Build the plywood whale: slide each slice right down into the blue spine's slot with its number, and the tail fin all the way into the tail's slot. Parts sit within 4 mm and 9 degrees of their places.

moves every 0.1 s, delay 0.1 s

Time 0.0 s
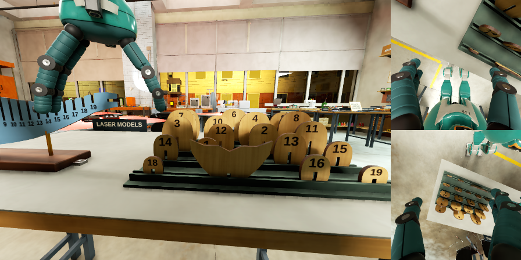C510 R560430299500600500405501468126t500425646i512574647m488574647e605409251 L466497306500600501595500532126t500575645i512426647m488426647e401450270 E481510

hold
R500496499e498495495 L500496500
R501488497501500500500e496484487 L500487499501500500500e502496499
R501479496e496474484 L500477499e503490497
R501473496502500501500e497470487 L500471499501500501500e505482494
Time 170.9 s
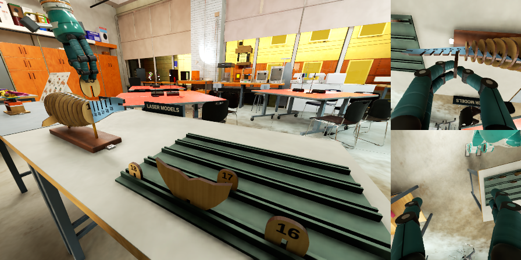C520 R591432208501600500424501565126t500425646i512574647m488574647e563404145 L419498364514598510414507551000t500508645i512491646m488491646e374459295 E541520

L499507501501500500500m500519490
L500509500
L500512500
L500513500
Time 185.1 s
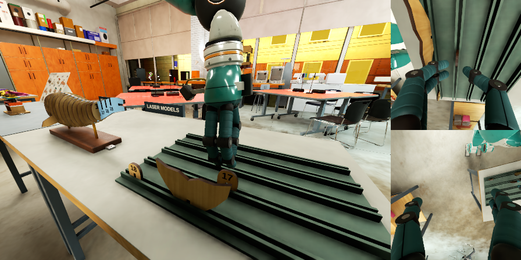C520 R591433208501600500424501565126t500425646i512574647m488574647e563404145 L514531309511599489551504586026t500522645i512479646m488479646e444435327 E541520

hold
L500509501t500496500i500504500m500504500
L500517501501501500500
L500519501i500504500m500504500
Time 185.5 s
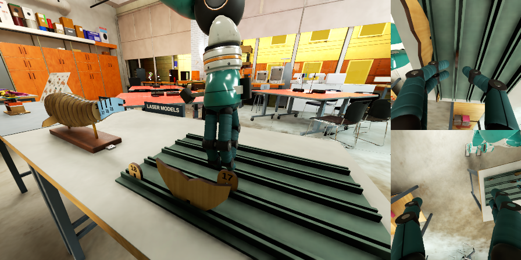C520 R591433208501600500424501565126t500425646i512574647m488574647e563404145 L514535309511599490551503586021t500519645i512481646m488481646e445437327 E541520

L500516500t500497500i500505500m500505500
L500511500t500497500
L500506500t500497501i500505500m500504500
L500503500t500497501i500505500m500505500
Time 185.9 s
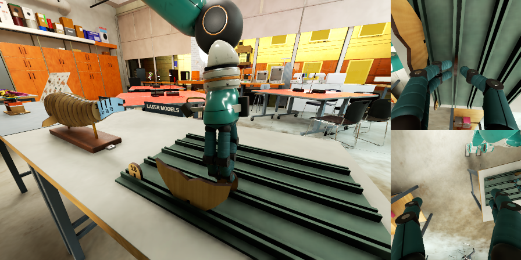C520 R591433208501600500424501565126t500425646i512574647m488574647e563404145 L514540309511599490551503586013t500516645i512486646m488486646e447439328 E541520

Lt500496500i500505500
Lt500495500i500505500m500505500
Lt500495500i500505500m500505500
Lt500495500i500505500m500505500
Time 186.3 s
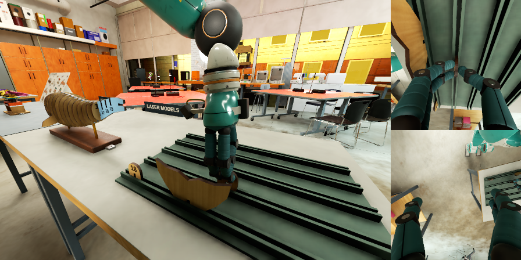C520 R591433208501600500424501565126t500425646i512574647m488574647e563404145 L514540309511599490551503586004t500512646i512491647m488491647e447439328 E541520

L500498500t500499500i500501500m500501500
L500492500t500490495i500508496m500507496e498493498
L500483500t500480489i500515492m500514492
L497471501500497500500t500474484i500520489m500519489
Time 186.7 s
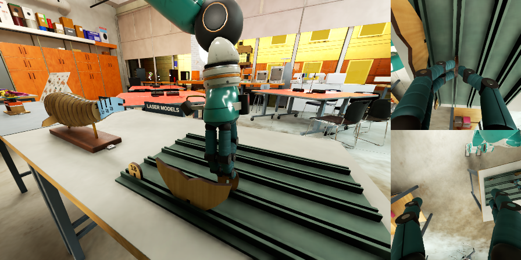C520 R591432208501600500424501565126t500425646i512574647m488574647e563404145 L514536309511599490551503586001t500510645i512492646m488492646e446437328 E541520

L492460505500492500500
L479457512499486500500t500476486m500519491
L465458520499480500500i500520490
L455465526499476500500e436497485
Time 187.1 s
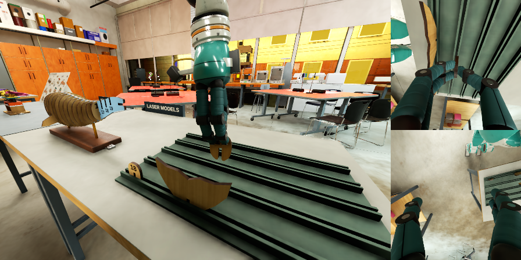C520 R591432208501600500424501565126t500425646i512574647m488574647e563404145 L505519314514599492534503594000t500509645i512492646m488492646e429431324 E541520

L450472528499473500500e435503480
L449476529499471500500e436513479
L449482528499470501500e443526481
L450479530500469501500
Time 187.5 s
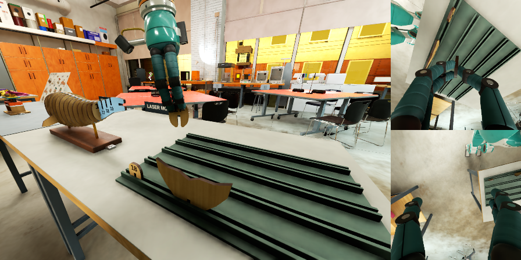C520 R591432208501600500424501565126t500425646i512574647m488574647e563404145 L484508326517598497492505600000t500509645i512492646m488492646e401437315 E541520

L449480529500468501500
L450480529499469501500
L450480530499469501500
L448479531500470501500
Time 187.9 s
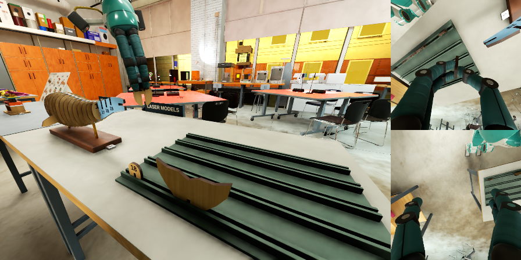C520 R591432208501600500424501565126t500425646i512574647m488574647e563404145 L462499339517598503448506585000t500509645i512492646m488492646e385448305 E541520

L447479532500471501500
L446481532500474501500e486517487
L448486531500478501500
L456497526500484500500
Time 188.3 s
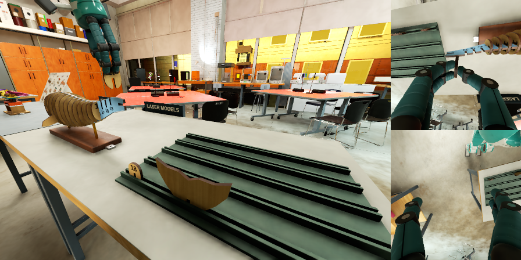C520 R591432208501600500424501565126t500425646i512574647m488574647e563404145 L441492351515599508422507562000t500509645i512492646m488492646e378453300 E541520

L466508520500490501500
L481514512500495501500
L493515505
L499512501
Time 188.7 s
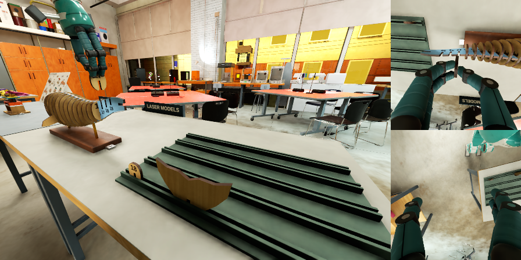C520 R591432208501600500424501565126t500425646i512574647m488574647e563404145 L429496358514599509414507551000t500509645i512492646m488492646e375456296 E541520

L500507500
L500504500
L500503500
hold
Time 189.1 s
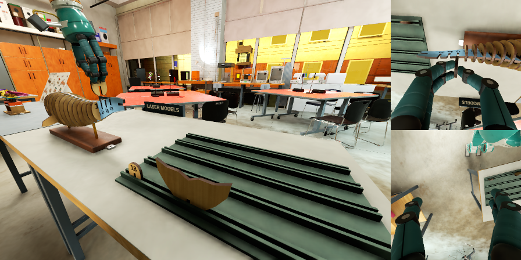C520 R591432208501600500424501565126t500425646i512574647m488574647e563404145 L429498358513599509414507551000t500509645i512492646m488492646e375456296 E541520

hold
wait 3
L500504500500499500500
L500509499499499501500
L499515499
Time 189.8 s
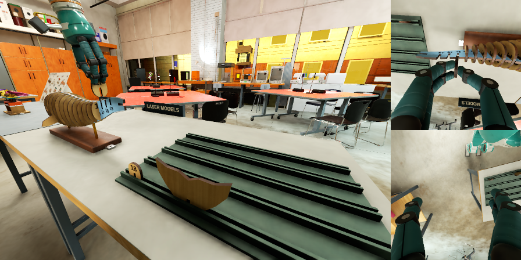C520 R591432208501600500424501565126t500425646i512574647m488574647e563404145 L429500358513599509414506551000t500509645i512492646m488492646e375456295 E541520

L500518500e498505498
L500517500
L500512500
L500510500
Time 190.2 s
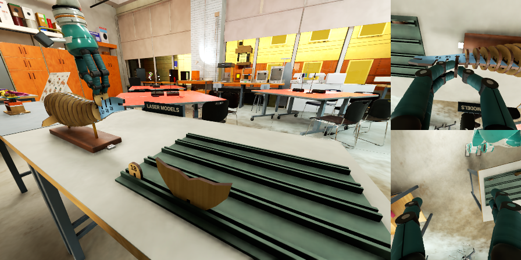C520 R591432208501600500424501565126t500425646i512574647m488574647e563404145 L429506358512599509414506551000t500509645i512492646m488492646e375457295 E541520

L500510500
L500507500
hold
hold
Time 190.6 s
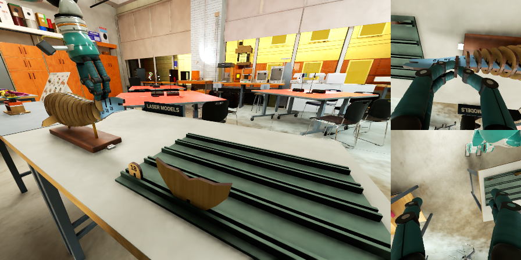C520 R591432208501600500424501565126t500425646i512574647m488574647e563404145 L429510358512599509414506551000t500509645i512492646m488492646e374457295 E541520

L500500500
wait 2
Lt500488494i500511495m500510495
Lt500499500i500501500m500501500
Lt500501500i500499500m500499500
Lt500502500i500497500m500497500
Lt500503499i500496499m500496499
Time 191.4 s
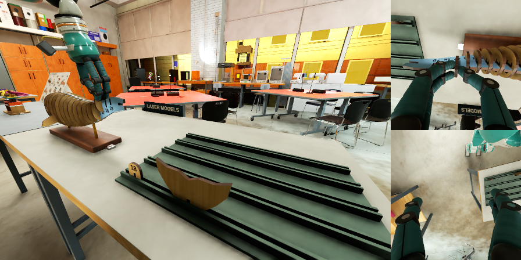C520 R591432208501600500424501565126t500425646i512574647m488574647e563404145 L429510358512599509414506551004t500512645i512490647m488490646e374457295 E541520

Lt500508500i500491500m500491500
Lt500511500i500489500m500490500
Lt500508501
Li500495500
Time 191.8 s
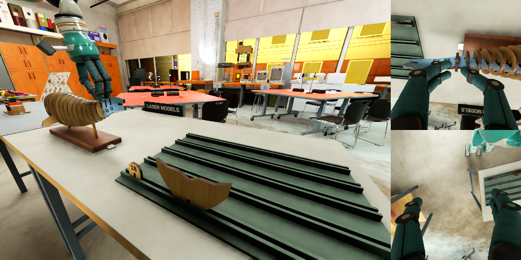C520 R591432208501600500424501565126t500425646i512574647m488574647e563404145 L429510358512599509414506551023t500521645i512481646m488481646e374457295 E541520

Lt500501500
L500496500
L501488499
L507481493500502500500
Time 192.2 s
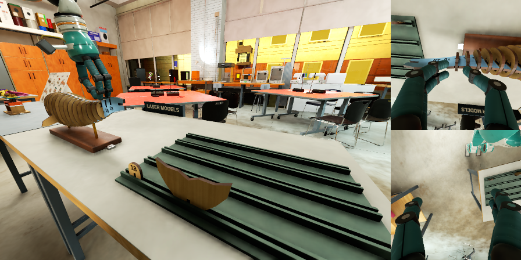C520 R591432208501600500424501565126t500425646i512574647m488574647e563404145 L429509358512599509414506551026t500522645i512479647m488479646e374457295 E541520

L516479482500506500500
L524485473500514500500e500504501
L528496469500523500500
L528505470501530500500
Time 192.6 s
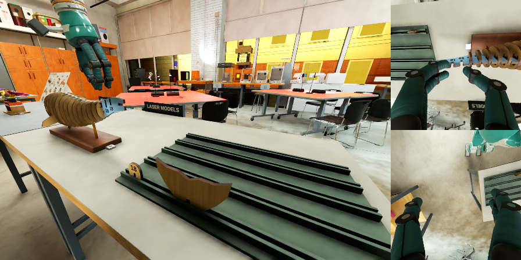C520 R591433208501600500424501565126t500425646i512574647m488574647e563404145 L438502348514599507426506567026t500522645i512479647m488479646e375458295 E541520

L525509472500532500500
L523509475500532499500e503500504
L522508477500532499500e504499506
L521509477500532499500e505498507
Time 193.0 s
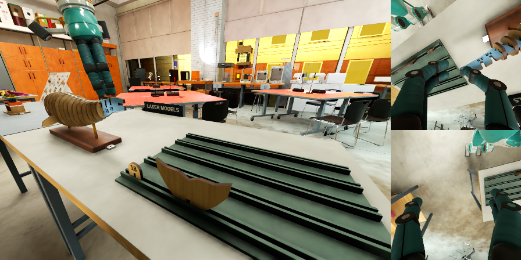C520 R591432208501600500424501565126t500425646i512574647m488574647e563404145 L448506336516599501465505594026t500522645i512479647m488479646e376457297 E541520

L520509477500532499500
L520512477500532500500
L521514478500532500500
L521520478500532500500
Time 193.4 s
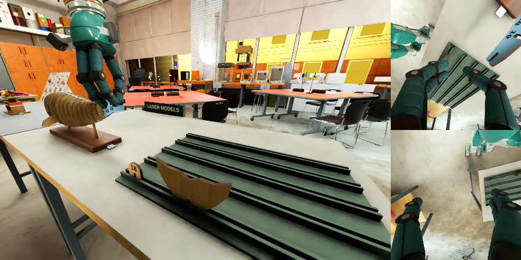C520 R591432208501600500424501565126t500425646i512574647m488574647e563404145 L457511326514599494513504599026t500522645i512479647m488479646e380453301 E541520

L520527478500531499500
L517533481501526499500
L512537486501517499500
L507534492500509500500
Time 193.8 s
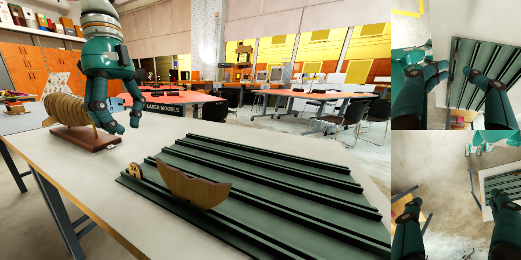C520 R591432208501600500424501565126t500425646i512574647m488574647e563404145 L465524318511599490548503588026t500522645i512479647m488479646e387447308 E541520

L503526497
L501516499
L500508500
L500503500
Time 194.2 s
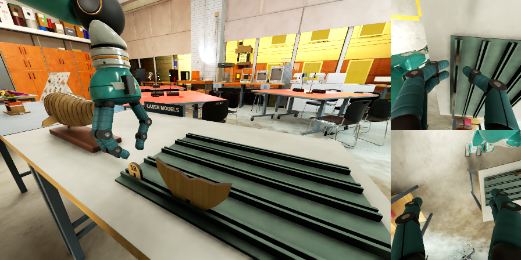C520 R591432208501600500424501565126t500425646i512574647m488574647e563404145 L465532317511599489550504586026t500522645i512479647m488479646e391445311 E541520

hold
hold
hold
L499509501500501500500t500495500i500505500m500504500
L499517502500502500500
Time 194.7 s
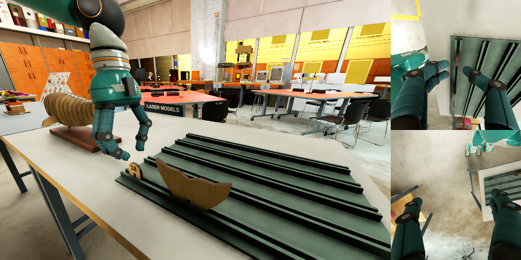C520 R591432208501600500424501565126t500425646i512574647m488574647e563404145 L465534317511599490551504586025t500521645i512480647m488480646e392445312 E541520

L500519501i500505500
L500515501t500495500i500505500m500504500e505503506
L500510500t500496500i500505500m500504500e500504503
L500507500t500496500i500505500m500504500
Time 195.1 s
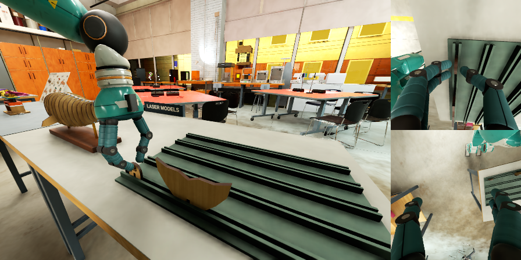C520 R591432208501600500424501565126t500425646i512574647m488574647e563404145 L465540318511599489552504585013t500515645i512486647m488485646e394446314 E541520

Lt500496500i500505500m500504500
L500501500t500496500i500505500m500504500
Lt500496500i500505500m500504500
Lt500495500i500505500m500504500
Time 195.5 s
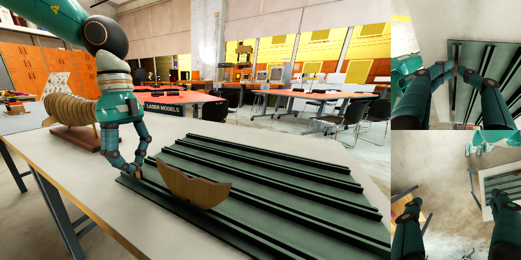C520 R591432208501600500424501565126t500425646i512574647m488574647e563404145 L465541318511599489552504585004t500511645i512490647m488489646e395446314 E541520

Lt500501500i500500499m500504500
L500498500t500499500i500502499m500499500
L500492500t500490495i500509496m500506497
L500484500500499499500t500479490i500516493m500513494
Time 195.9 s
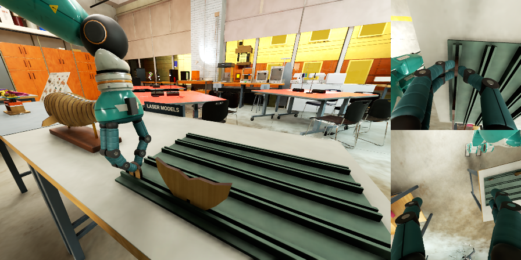C520 R591432208501600500424501565126t500425646i512574647m488574647e563404145 L465540318511599489552504585003t500511646i512491647m488490646e394446314 E541520

L499471502500494500500t500474484i500521489m500519490
L497461504500488500500
L492458510500480500500t500476486i500521490m500519491
L487460516499473500500
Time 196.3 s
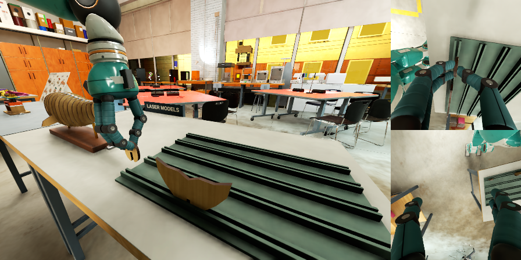C520 R591432208501600500424501565126t500425646i512574647m488574647e563404145 L464525320513599492536503593000t500508644i512492646m488491646e386447307 E541520

L484465519499470500500t500477487
L482471520499469501500
L482475521499469501500
L482477522499470500500
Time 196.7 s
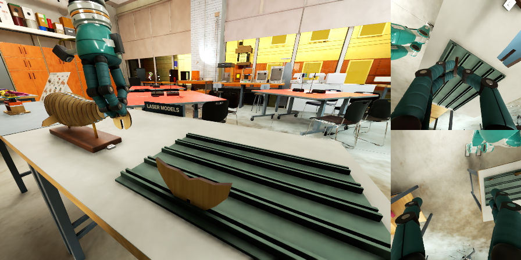C520 R591432208501600500424501565126t500425646i512574647m488574647e563404145 L456511328516599497491505600000t500508645i512492647m488491646e379450299 E541520

L482478522500470500500
L481479522500469501500
L481479523499469501500
L480478524499470500500
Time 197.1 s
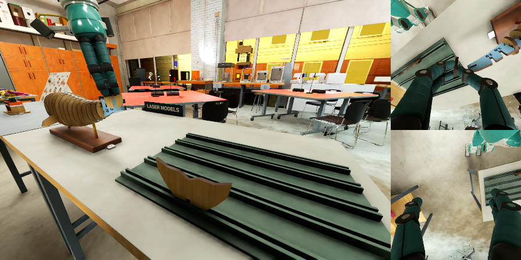C520 R591432208501600500424501565126t500425646i512574647m488574647e563404145 L448502338516599503448506585000t500508645i512492647m488491646e376450296 E541520

L478477527500470500500e498502498
L476478529500471500500e500502501
L476486530500476500500e501500502
L478497527500484501500e502499502
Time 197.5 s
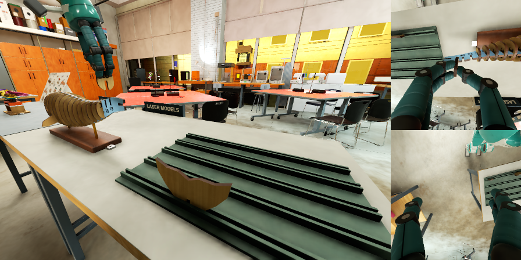C520 R591432208501600500424501565126t500425646i512574647m488574647e563404145 L438493350514599508418507557000t500508645i512492647m488491646e376451296 E541520

L486508517500492501500
L495513506
L499510501
L500507500
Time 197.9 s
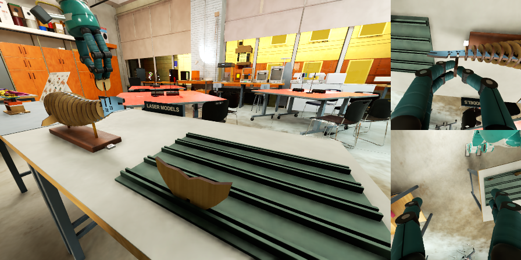C520 R591432208501600500424501565126t500425646i512574647m488574647e563404145 L434497355513599509414507551000t500508645i512492647m488491646e376450295 E541520

L500505500
L500503500
L500502500
hold
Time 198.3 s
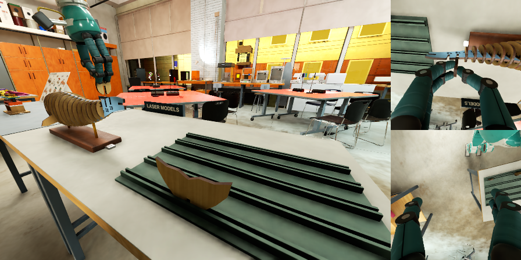C520 R591432208501600500424501565126t500425646i512574647m488574647e563404145 L434498355513599509414506551000t500508645i512492647m488491646e376450295 E541520

hold
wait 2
L499504500500499498500
L498508500499497497500
L498512499
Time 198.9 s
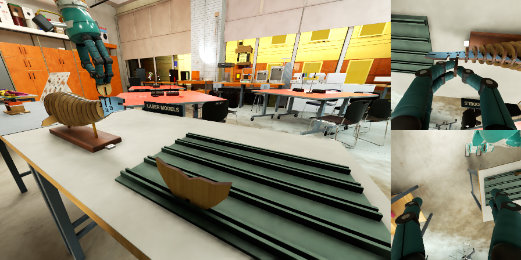C520 R591432208501600500424501565126t500425646i512574647m488574647e563404145 L434500355515598509413509549000t500508645i512492647m488491646e375451294 E541520

L500515500
L501515500
L500512500
L500510500
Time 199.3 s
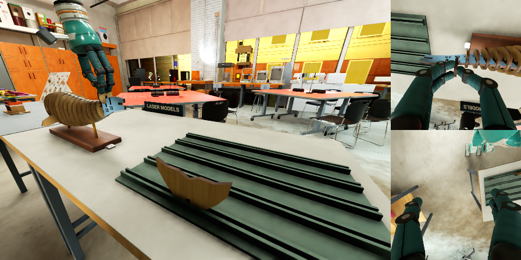C520 R591432208501600500424501565126t500425646i512574647m488574647e563404145 L434506355515598509413509549000t500508645i512492647m488491646e375451294 E541520

L500509500
L500506500
hold
hold
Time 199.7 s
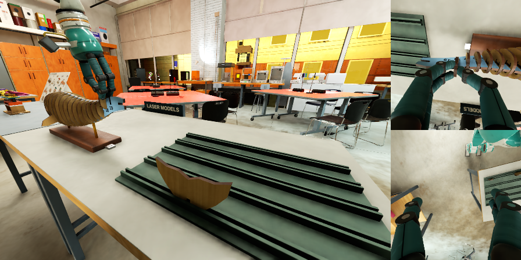C520 R591432208501600500424501565126t500425646i512574647m488574647e563404145 L434509355515598509413509549000t500508645i512492647m488491646e375450294 E541520

hold
L500500500t500488494i500511495m500510495
Lt500500499i500501500m500501500
Lt500501500i500499500m500499500
Lt500502500i500497500m500497500
Lt500503500i500496500m500496500
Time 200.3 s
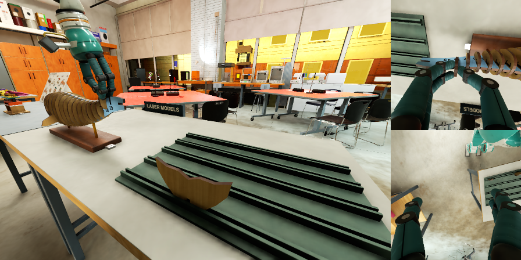C520 R591432208501600500424501565126t500425646i512574647m488574647e563404145 L434509355515598509413509549004t500511645i512490647m488490646e375450294 E541520

Lt500508500i500491500m500491500
Lt500510500i500489499m500490500
Li500492499m500493500
hold
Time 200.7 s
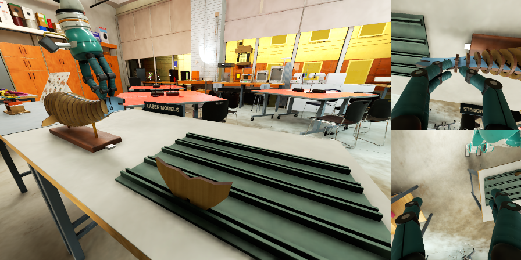C520 R591432208501600500424501565126t500425646i512574647m488574647e563404145 L434509355515598509413509549020t500519645i512482647m488481646e375450294 E541520

Lt500502500i500498500
L500496500
L501488500500501500500
L507481495500503500500
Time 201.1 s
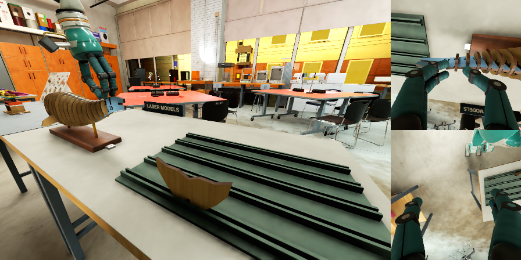C520 R591432208501600500424501565126t500425646i512574647m488574647e563404145 L434507355515598509413509549025t500522645i512479646m488479646e375450294 E541520

L519478486500507500500e502501504
L532484476500510500500e505500508
L543495468501514500500e508497511
L550505463501517500500
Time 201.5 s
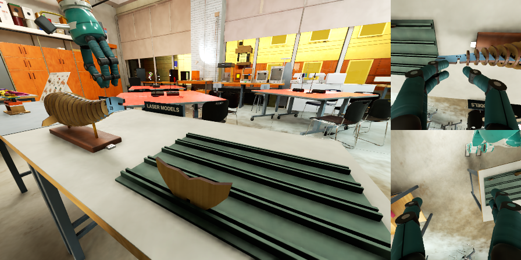C520 R591432208501600500424501565126t500425646i512574647m488574647e563404145 L444500347516598507419509559025t500522645i512479646m488479646e377450297 E541520

L551511462500519500500
L551513462500521500500
L551513462500522500500
L551513462500523500500
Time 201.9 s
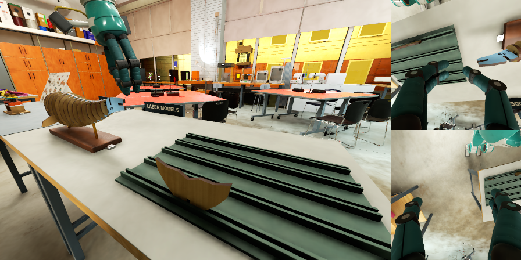C520 R591432208501600500424501565126t500425646i512574647m488574647e563404145 L466505331517599504440507580025t500522645i512479646m488479646e387445307 E541520

L550514463500524499500
L550514463500525499500e548483528
L550513463501525500500e556483528
L551512463501525500500e562485526
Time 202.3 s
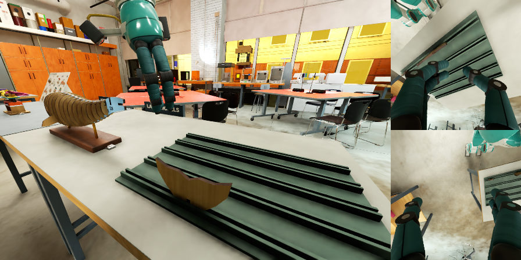C520 R591432208501600500424501565126t500425646i512574647m488574647e563404145 L488511315517599498472506596026t500522645i512479646m488479646e408438319 E541520

L551514462500525500500
L551513463501524499500
L551513463501523499500
L551513462500522499500e572500503
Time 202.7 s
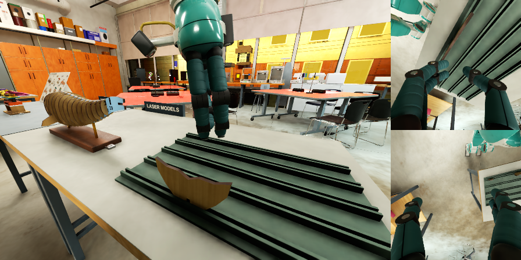C520 R591432208501600500424501565126t500425646i512574647m488574647e563404145 L510516298515599494508504600026t500522645i512479646m488479646e438435327 E541520

L551513462500521500500e573503496
L551514462501519500500e570507491
L550517462500518500500e567512487
L545518466500515499500
